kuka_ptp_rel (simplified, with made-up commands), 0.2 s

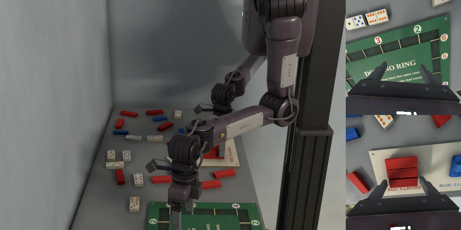R joints -17 24 -56 109 7 -80 53, 187 -33 36, 0 0 -100, 0 -100 0, 90. L joints -7 -5 34 99 27 -91 99, 322 439 76, 0 0 -100, -34 -94 0, 90. Torso joints 859. Base. Camera 330 1409 813, 2 -91 -41, -100 -2 0

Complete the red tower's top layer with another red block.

R: GRIP(91.3)
